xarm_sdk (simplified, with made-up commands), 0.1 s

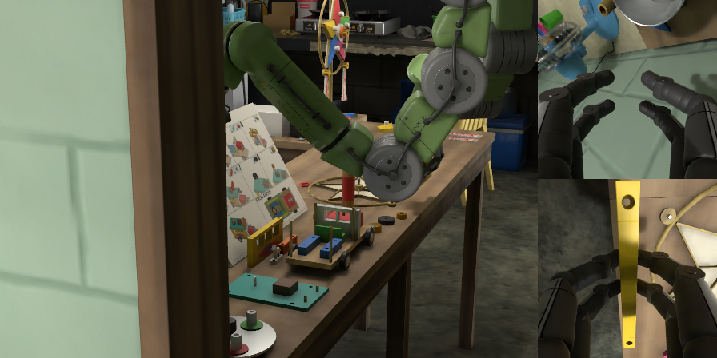R 322 -554 87, 1 0 -100, 100 -1 1, 7, tips 19 -10 146, 18 12 146, -18 12 147, -18 -11 146. L 575 337 320, 68 20 -71, -68 54 -49, 27, tips 18 21 146, 18 -22 147, -18 -22 147, -18 21 147. Base. Camera -210 1567 677, 40 -88 -27, -91 -41 -1
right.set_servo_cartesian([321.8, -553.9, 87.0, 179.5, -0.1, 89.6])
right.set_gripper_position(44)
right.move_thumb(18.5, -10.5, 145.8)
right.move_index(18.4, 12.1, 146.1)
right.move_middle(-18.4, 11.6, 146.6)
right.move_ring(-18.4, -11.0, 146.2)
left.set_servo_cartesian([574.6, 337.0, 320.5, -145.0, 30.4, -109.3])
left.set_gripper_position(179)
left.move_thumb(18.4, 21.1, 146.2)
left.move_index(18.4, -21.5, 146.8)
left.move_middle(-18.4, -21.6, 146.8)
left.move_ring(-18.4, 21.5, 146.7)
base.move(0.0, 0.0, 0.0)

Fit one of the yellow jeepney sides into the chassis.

right.set_servo_cartesian([324.7, -550.3, 90.3, 179.2, 0.4, 89.6])
right.set_gripper_position(0)
right.move_thumb(18.5, 12.2, 132.7)
right.move_index(18.4, -21.7, 125.8)
right.move_middle(-18.4, -23.1, 125.2)
right.move_ring(-18.4, 23.1, 124.8)
left.set_servo_cartesian([574.5, 337.1, 320.6, -145.1, 30.4, -109.4])
left.set_gripper_position(177)
left.move_thumb(18.4, 21.2, 146.1)
left.move_index(18.4, -21.1, 146.7)
left.move_middle(-18.4, -20.9, 146.8)
left.move_ring(-18.4, 22.2, 146.7)
base.move(0.1, -0.1, 0.0)
